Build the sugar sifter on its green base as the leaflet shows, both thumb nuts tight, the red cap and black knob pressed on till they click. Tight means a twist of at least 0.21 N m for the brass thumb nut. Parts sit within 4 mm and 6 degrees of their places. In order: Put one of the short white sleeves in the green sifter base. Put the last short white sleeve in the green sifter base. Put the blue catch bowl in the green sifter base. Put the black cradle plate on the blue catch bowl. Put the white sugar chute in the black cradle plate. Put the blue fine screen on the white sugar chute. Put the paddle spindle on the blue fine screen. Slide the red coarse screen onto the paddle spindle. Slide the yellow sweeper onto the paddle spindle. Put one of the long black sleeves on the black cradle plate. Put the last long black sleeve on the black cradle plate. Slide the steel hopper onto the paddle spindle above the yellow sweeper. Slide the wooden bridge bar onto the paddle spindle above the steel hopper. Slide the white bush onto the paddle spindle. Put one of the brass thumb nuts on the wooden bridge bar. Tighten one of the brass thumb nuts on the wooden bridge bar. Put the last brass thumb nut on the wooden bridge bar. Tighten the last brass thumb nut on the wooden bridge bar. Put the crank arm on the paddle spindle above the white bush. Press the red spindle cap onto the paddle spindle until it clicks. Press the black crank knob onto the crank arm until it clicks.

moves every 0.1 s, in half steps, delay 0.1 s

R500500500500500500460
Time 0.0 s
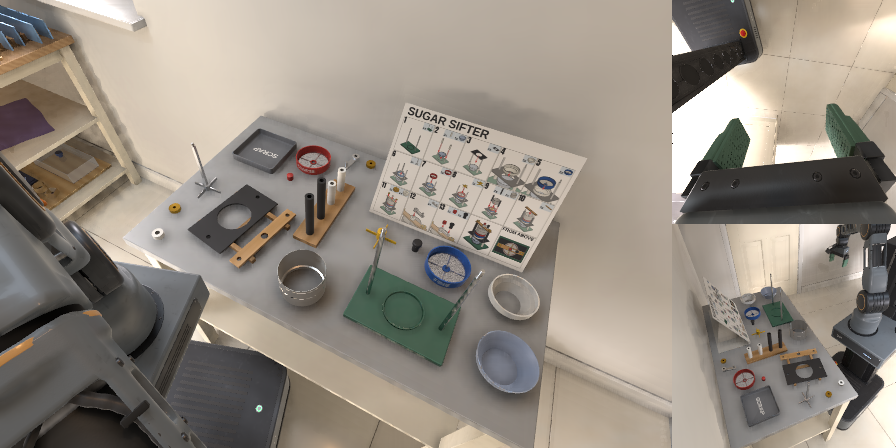C551 R505622232500600500599500484094e446542284

R500502520503506500460
R500506550506514499460
R499508584510522497460
R498512609512530497460
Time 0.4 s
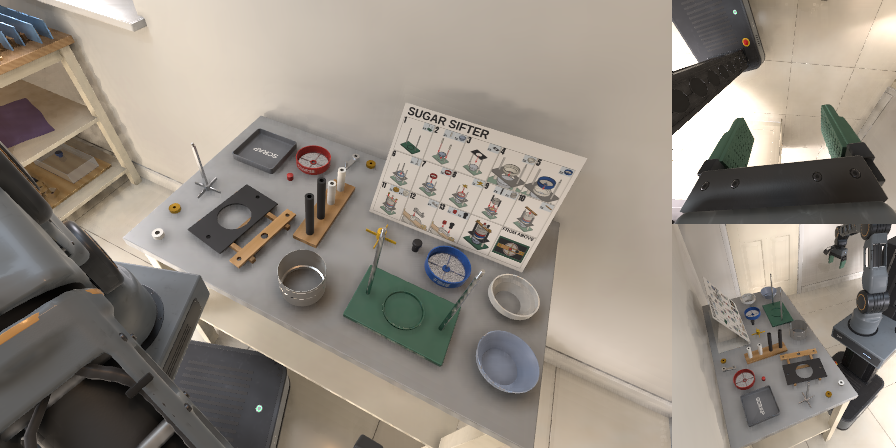C551 R505623242502600504597499474074e444539289

R499514622514534495466
R498514626515536494500
R498514626515536494500
R500514627515536494500
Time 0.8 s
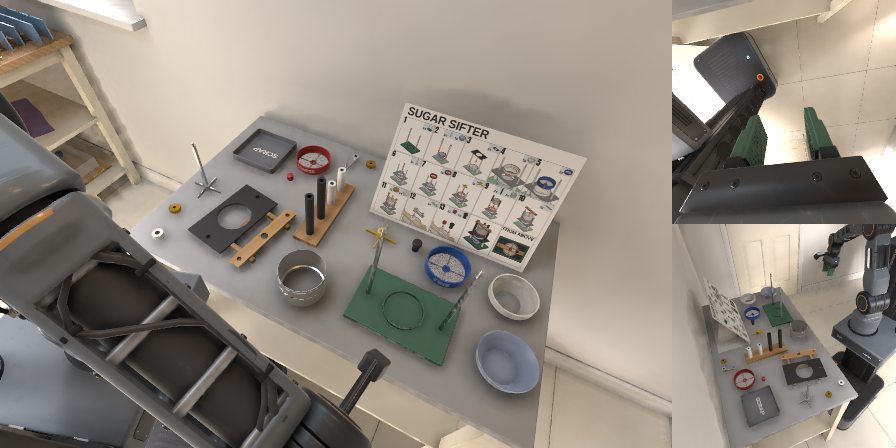C551 R505626266507599512588499452043e439535296

R501512626513536492500
R501512626513536490500
R501514626513536490500
R500514623511534488500
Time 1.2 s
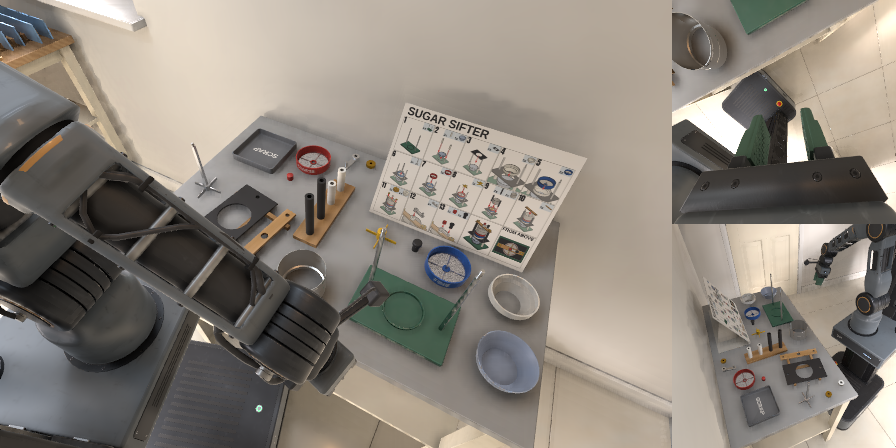C551 R505629298519596518569500428040e430532307

R502514624510536487500
R501512626510536487500
R501512616510532487500
R501512606510530487500
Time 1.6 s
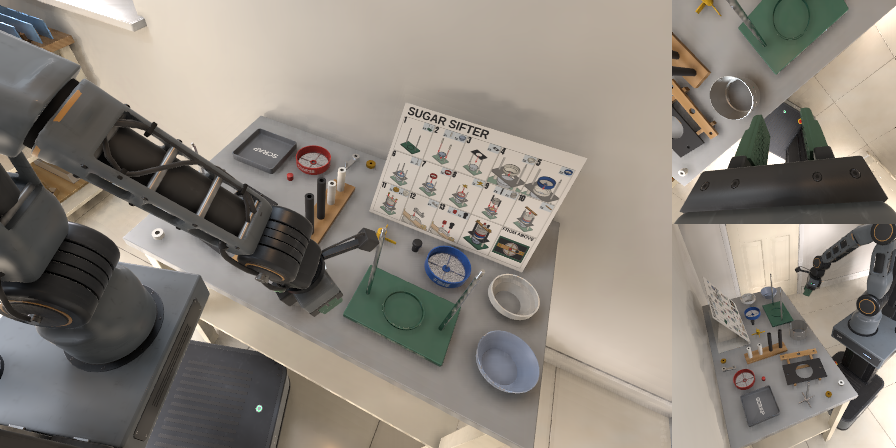C551 R505632321532593517550499413040e426531311

R501510596507528488500
R501508578504522491500
R502506567503518492500
R503504560503516492500
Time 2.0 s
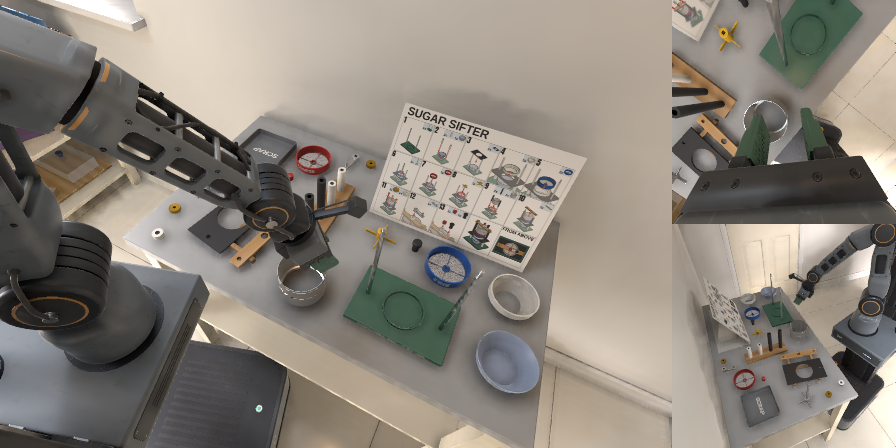C551 R505635340542590513532499405040e426531314

R501506558503516492500
R500508560503518492500
R500508560503518492500
R500506560503518492500
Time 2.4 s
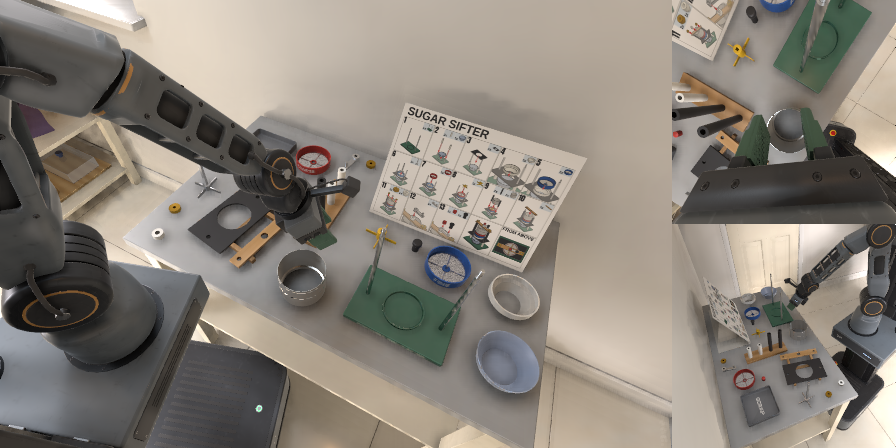C551 R506636354548587509520499402040e430532319

R500506563502520491500
R502508581501524488500
R502512604502530487500
R500514617501536486500
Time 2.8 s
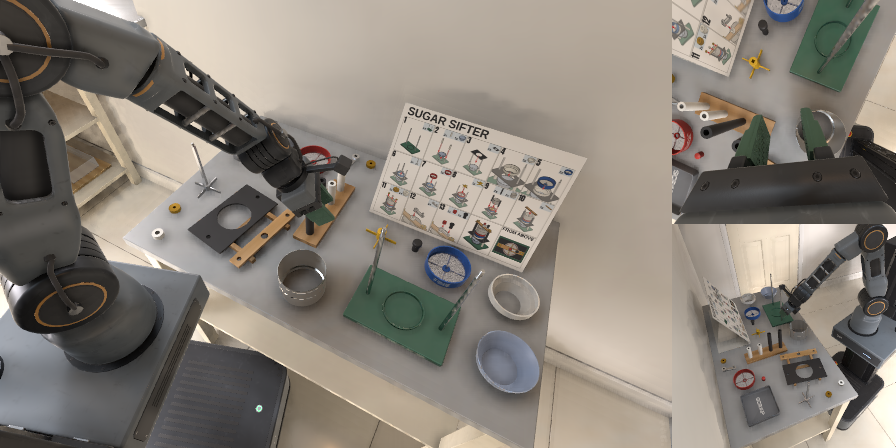C551 R506638370556583501503499400040e435534328

R500514620499536484500
R498514619499536484500
R497514618496536485500
R498528613496532485500
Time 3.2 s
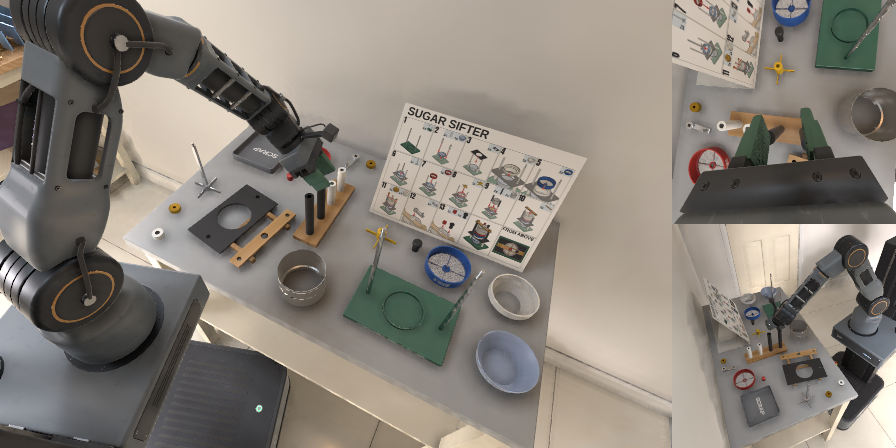C551 R506641397563576483474500403040e441545349

R499546604497530488500
R499572574497522490500
R499598542498512493500
R502592517
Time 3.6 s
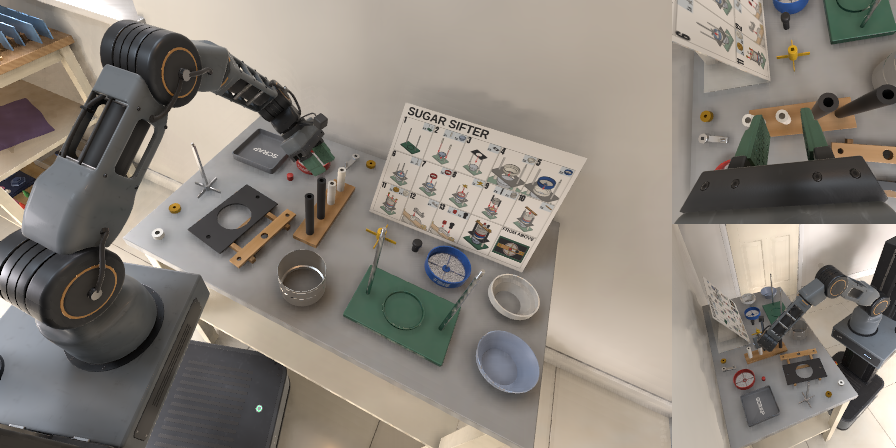C551 R505653417564570468455500411040e444565370

R502570504
R501538498
R501514498
hold
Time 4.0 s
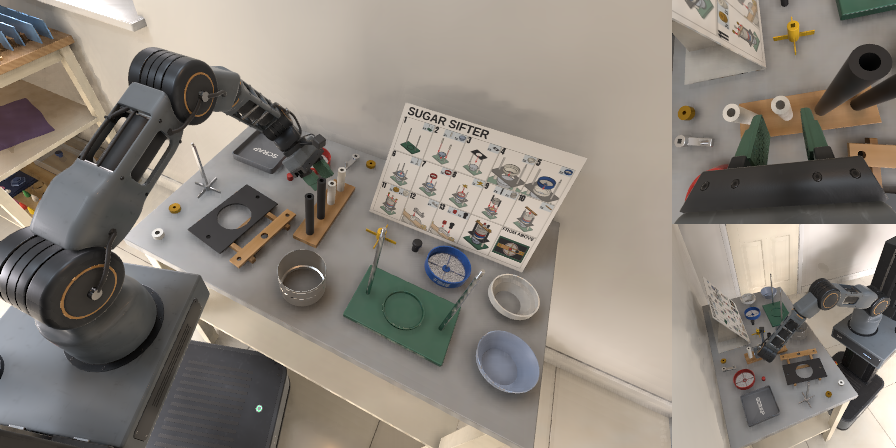C551 R505666418564569467455500411040e446577376

hold
hold
hold
R515522494
R530542487
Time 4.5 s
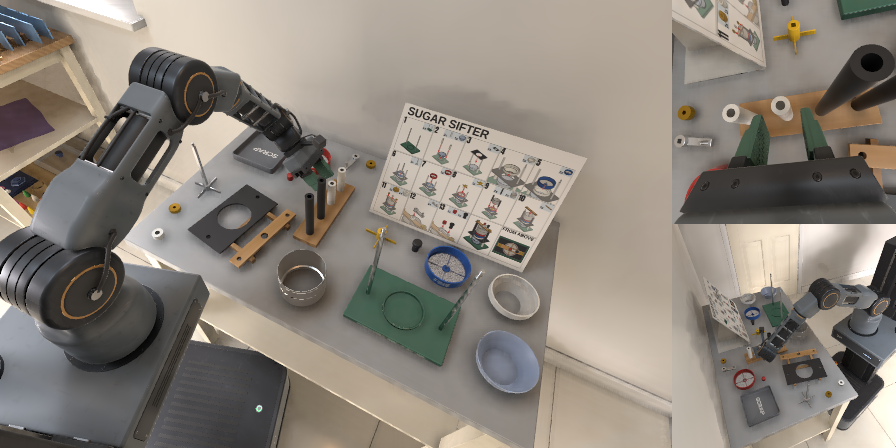C551 R506668417564569467455500411040e447578377

R534546485
R527534488
R513520492
hold
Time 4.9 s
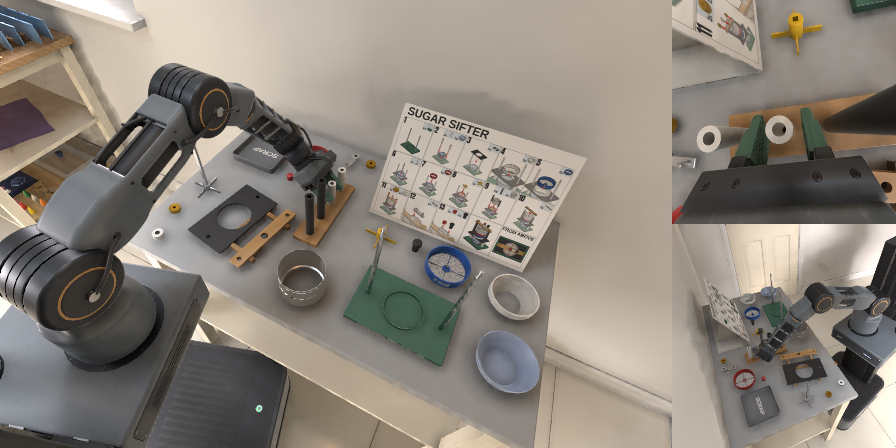C551 R512676415564569467455500411040e450583377

hold
hold
R500500500500500500460
hold
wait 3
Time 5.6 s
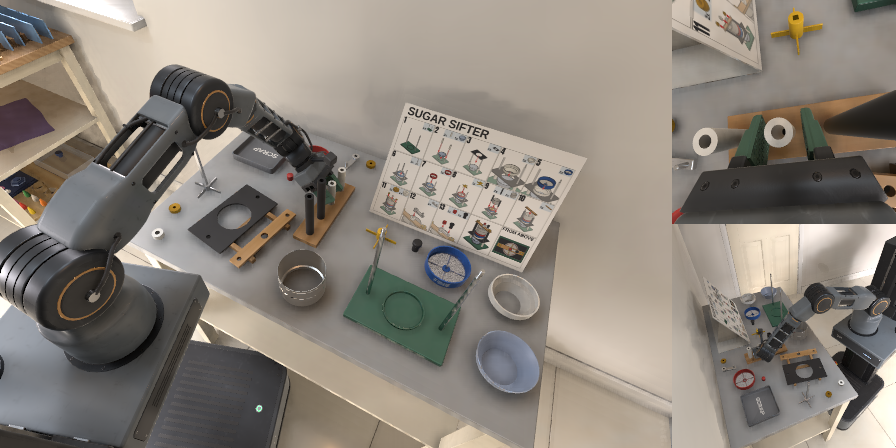C551 R512676415564569467455500411038e451584377

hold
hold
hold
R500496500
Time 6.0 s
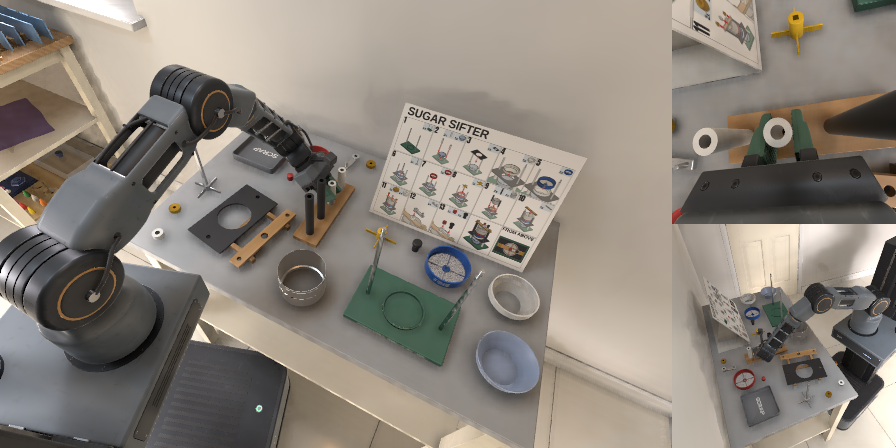C551 R512676415564569467455500411021e451584377

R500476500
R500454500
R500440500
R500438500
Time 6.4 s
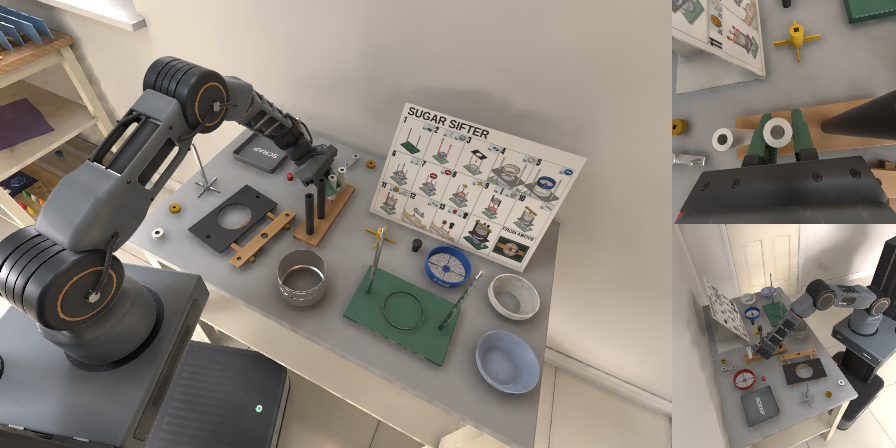C551 R512669415564569468455500411021e450580376

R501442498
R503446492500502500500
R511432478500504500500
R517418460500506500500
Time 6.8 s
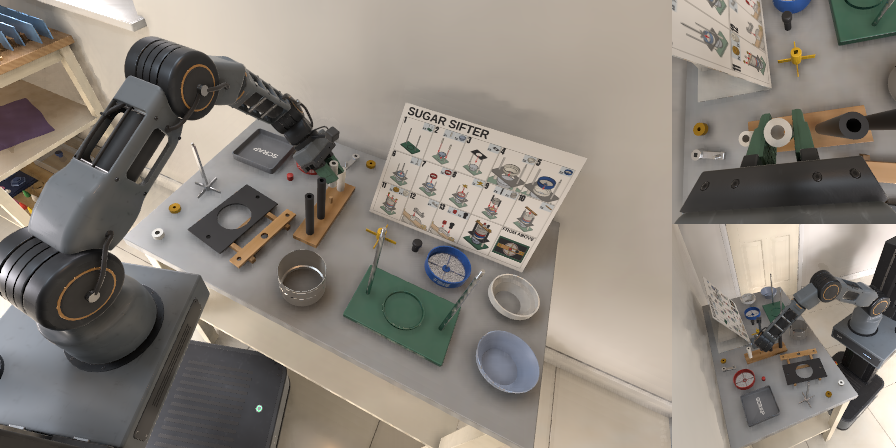C551 R513656413564569467454500411022e448571372

R526418439500508500500
R532428427499508502500
R537434420500510500500
R538438416498512499500
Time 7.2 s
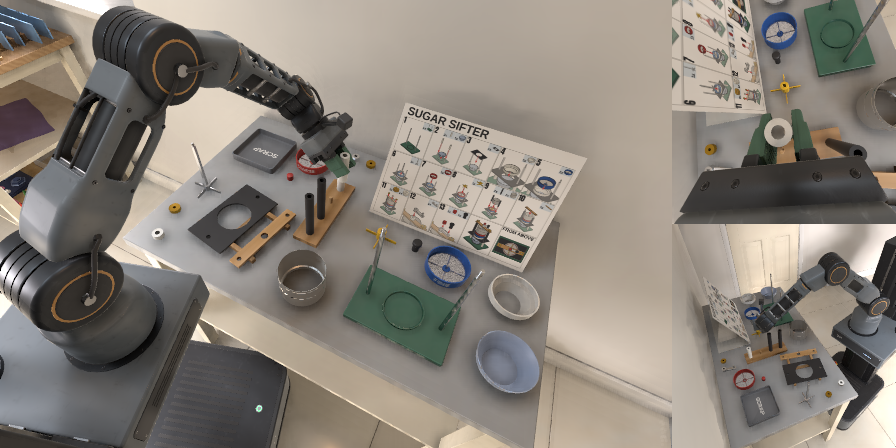C551 R520637397562570463448501414021e449555358

R538438416498510499500
R537438418500510500500
R535438416500510500500
R536440415500510500500
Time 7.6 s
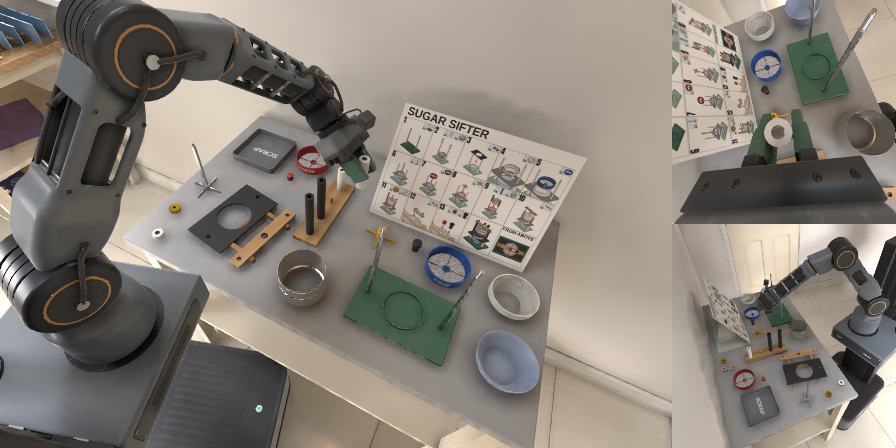C551 R527625381559570459443500418021e449548349

R533444412500512500500
R528450409498512499500
R516464402497512500500
R504478401499512502500
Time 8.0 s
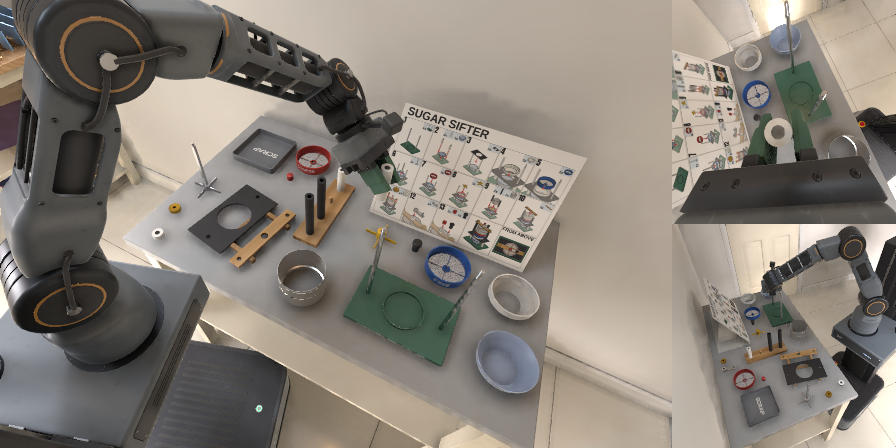C551 R534613360555569454436500423021e447542337

R498490419500510500500
R495500444500506500500
R494502471500504500500
hold
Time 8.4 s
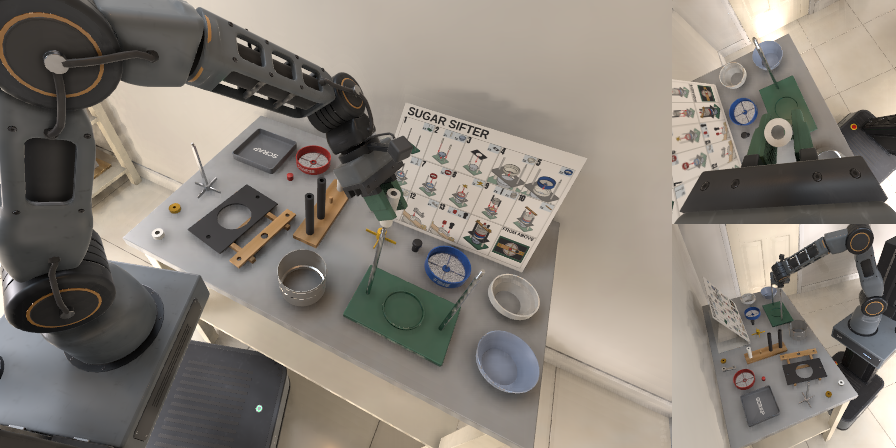C551 R533612344552570451431500427021e444538329

hold
hold
hold
R500500500
R501504498498500499500
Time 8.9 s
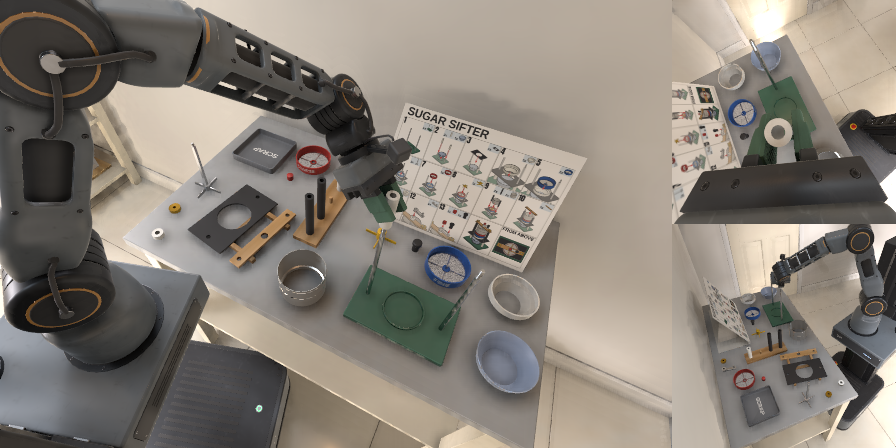C551 R533612344552570451431500428021e444538329

R501508496
R501510496
R501508498
R500508500
